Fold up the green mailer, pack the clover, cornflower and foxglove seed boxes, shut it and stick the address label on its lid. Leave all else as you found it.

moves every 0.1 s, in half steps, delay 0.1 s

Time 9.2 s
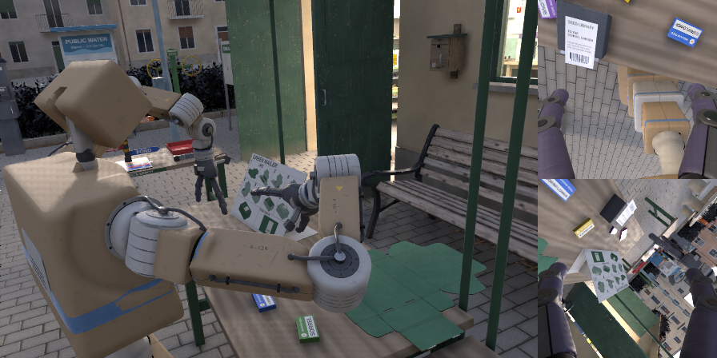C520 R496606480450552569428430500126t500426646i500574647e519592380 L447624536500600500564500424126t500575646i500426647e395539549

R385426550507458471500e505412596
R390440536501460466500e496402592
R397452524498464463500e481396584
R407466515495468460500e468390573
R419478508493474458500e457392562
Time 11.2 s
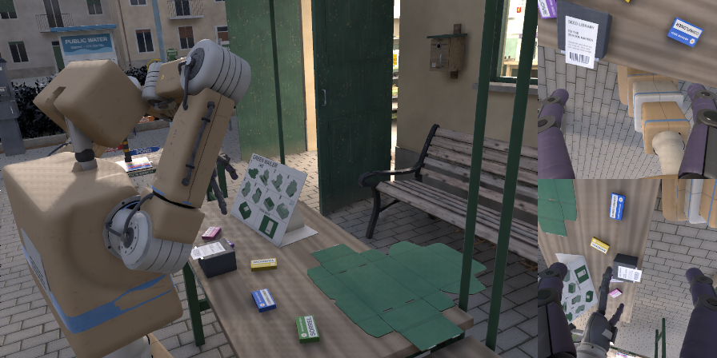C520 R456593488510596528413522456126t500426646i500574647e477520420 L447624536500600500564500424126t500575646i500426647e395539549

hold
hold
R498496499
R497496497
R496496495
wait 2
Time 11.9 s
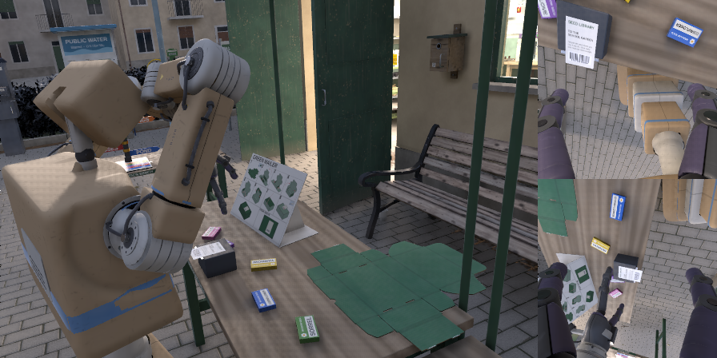C520 R456592488510596528413522456126t500426646i500574647e477519420 L447624536500600500564500424126t500575646i500426647e395539549

hold
hold
B500503500
B500507499
B501511498
B501514497
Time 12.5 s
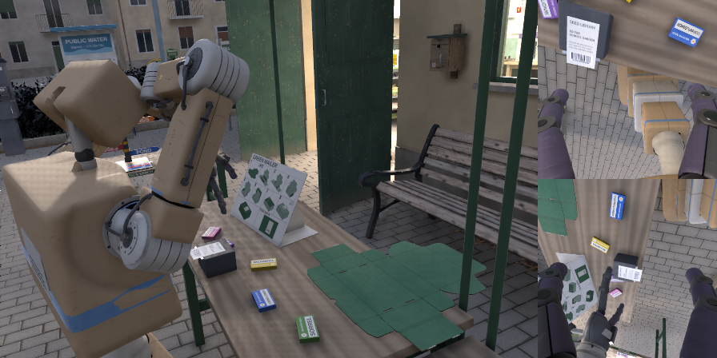C520 R455592489510596528413522456126t500426646i500574647e476519421 L446624537500600500564500423126t500575646i500426647e394539550

B501517497
B502521497
B502525496
B502529495
B502532495
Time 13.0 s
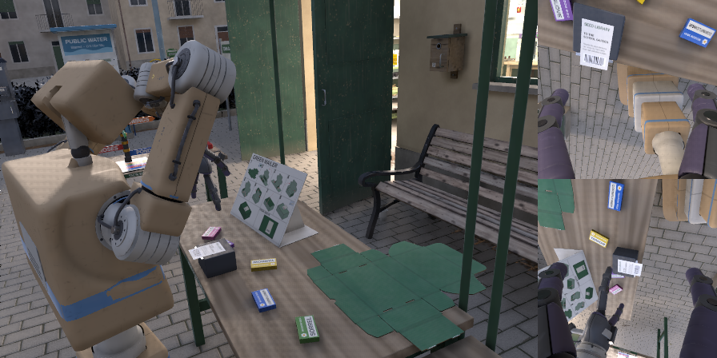C520 R449592497510596528412522457126t500426646i500574647e470519428 L441624546500600500563500423126t500575646i500426647e390539558

B503535494
B503538494
B503542493
B503545493
B503549492
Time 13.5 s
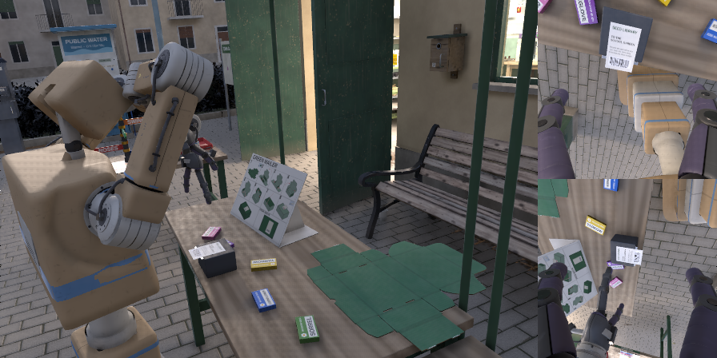C520 R439592512511596527411522459126t500426646i500574647e459519442 L432624561500600500562500421126t500575646i500426647e381539574

B504550492
B504553491
B504557491
B504559490
B505562490
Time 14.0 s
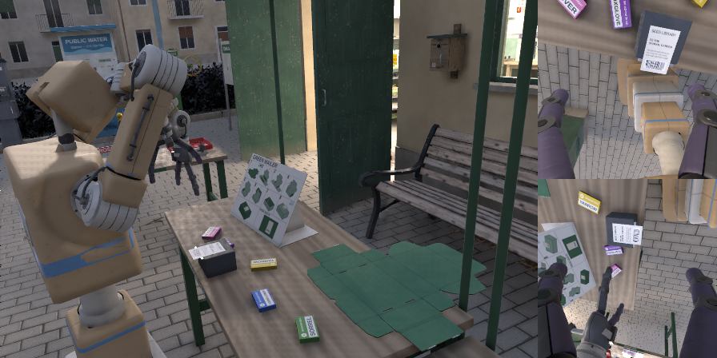C520 R425592533512596527410522462126t500426646i500574647e443519462 L419624583500600500559500419126t500575646i500426647e369539596

B505565489
B505565489
B505568489
B506569489
B506571489
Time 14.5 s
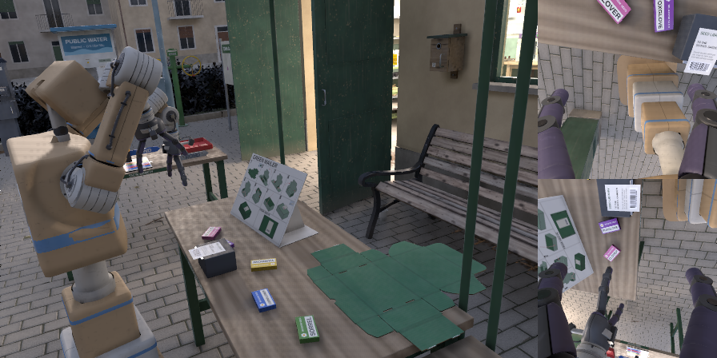C520 R410592558513596527409522466126t500426646i500574647e423519488 L406624607500600500556500417126t500575646i500426647e355539625

B506572488
B505573488
B506574488
B506577487
B506578487
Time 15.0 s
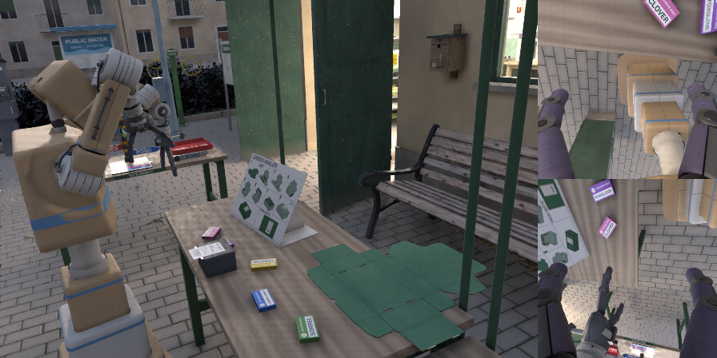C520 R391592592514596526407522470126t500426646i500574647e403519519 L389623641500600500552500415126t500575646i500426647e341539659

R497498503 B506577488
B506578488
B506579487
B506578487
B506578487
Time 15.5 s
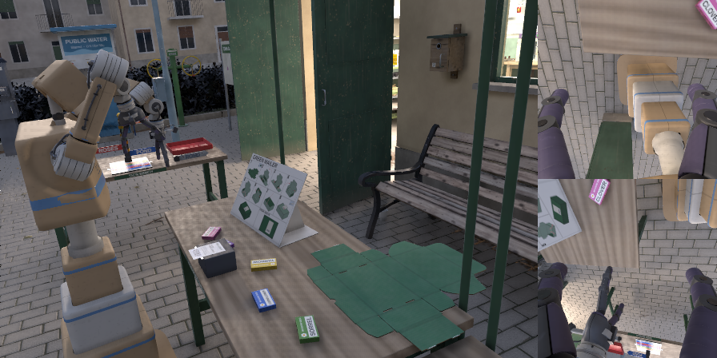C520 R374592627515596525406522474126t500426646i500574647e383519553 L374624676500600500548500412126t500575646i500426647e327539695

B507580487
B506578487
B506577487
B506578487
B506577487
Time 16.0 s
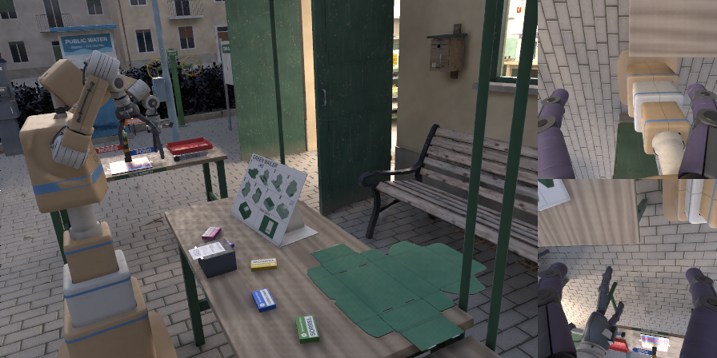C520 R359592661516596524405522479126t500426646i500574647e364519587 L362624711500600500544500410126t500575646i500426647e316539732

B506574488
B506574488
B506572488
B505571488
B505569489
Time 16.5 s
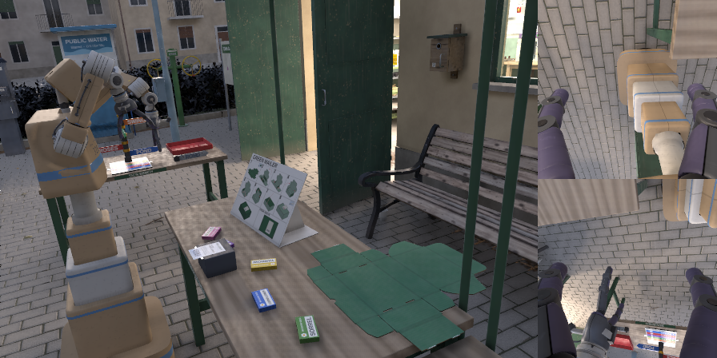C520 R346592695517596524404522483126t500426646i500574647e348519621 L351624744500600500540500408126t500575646i500426647e306539768

B505567489
B505566489
B505562490
B505561490
B504558491
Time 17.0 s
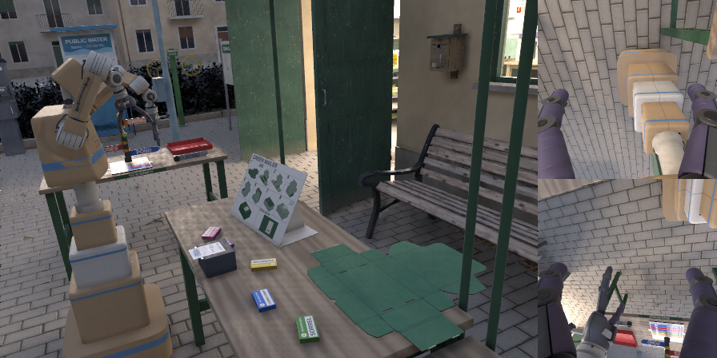C520 R336592723518596523403522487126t500426646i500574647e335519651 L344624772500600500536500407126t500575646i500426647e299539800

B504555491
B504554491
B504550492
B504547492
B503545493
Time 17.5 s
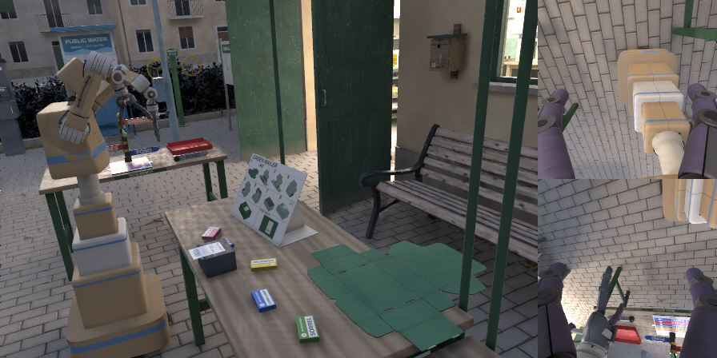C520 R328592750519596522403522490126t500426646i500574647e325519677 L337624799500600500533500406126t500575646i500426647e294539827

B503541493
B503537494
B503534494
B502531495
B501527496
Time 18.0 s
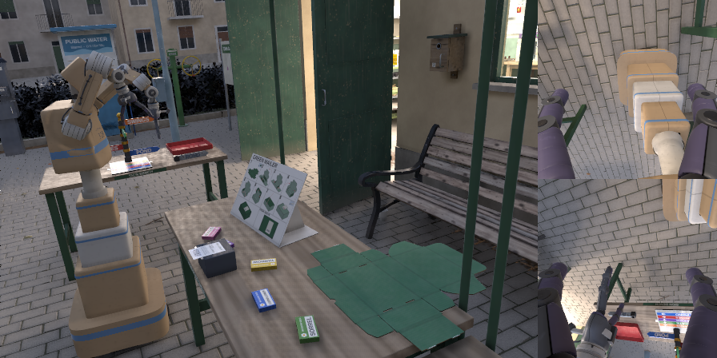C520 R324592767520596522403522492126t500426646i500574647e318519696 L334624815500600500531500405126t500575646i500426647e291539846

B501524496
B502520496
B502516497
B501513498
B500510499
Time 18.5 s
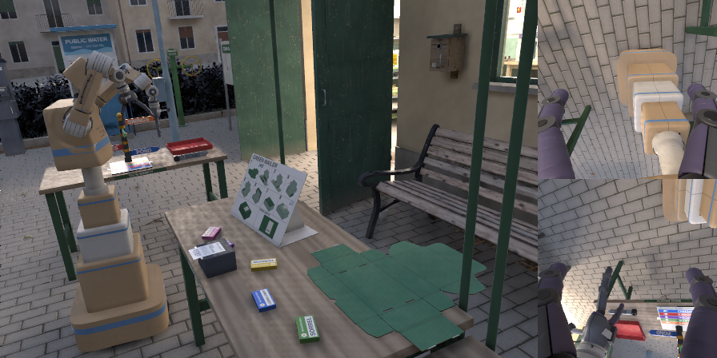C520 R321592778520596522403522494126t500426646i500574647e314519707 L332624826500600500530500404126t500575646i500426647e289539857

B500505499
hold
B501500500
B503501500
B505501500
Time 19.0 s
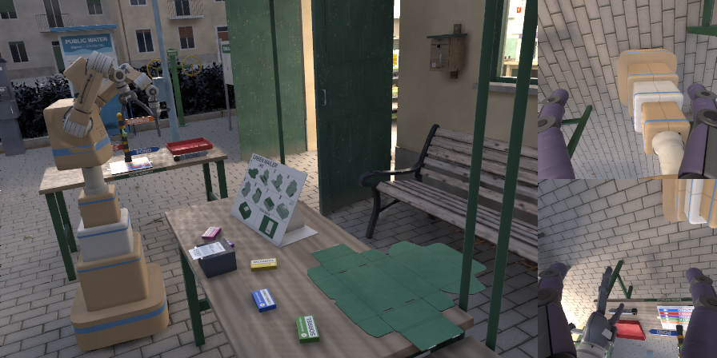C520 R321592780520596522403522494126t500426646i500574647e314519709 L331624828500600500529500404126t500575646i500426647e289539860

B506501500
B508501501
B510501501
B512501501
B513502500
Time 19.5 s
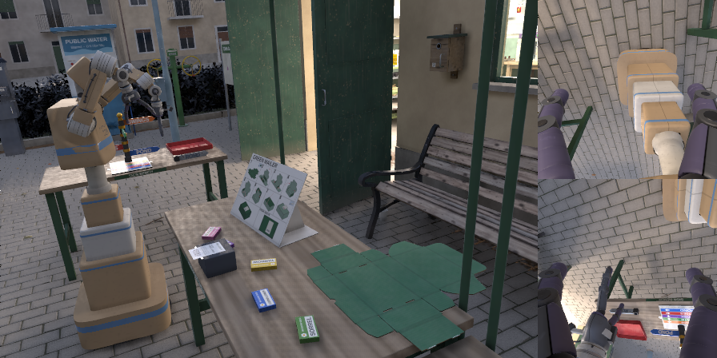C520 R325592782520596522403522494126t500426646i500574647e317519711 L335624830500600500529500404126t500575646i500426647e292539862

B515502500
B517502501
B518502501
B519503501
B522503501
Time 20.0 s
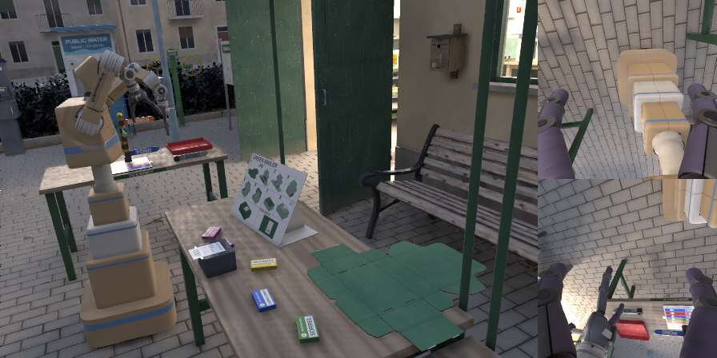C520 R332592785520596522403522493126t500426646i500574647e325519714 L343624834500600500530500405126t500575646i500426647e299539865

B524503501
B525503501
B526503501
B528503501
B529504501
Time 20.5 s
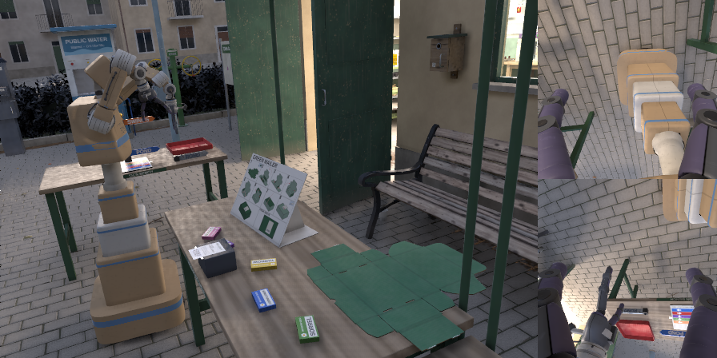C520 R344592791520596522403522493126t500426646i500574647e336519720 L355624839500600500530500405126t500575646i500426647e310539871

B531504501
B532504501
B534505502
B535505502
B536504501
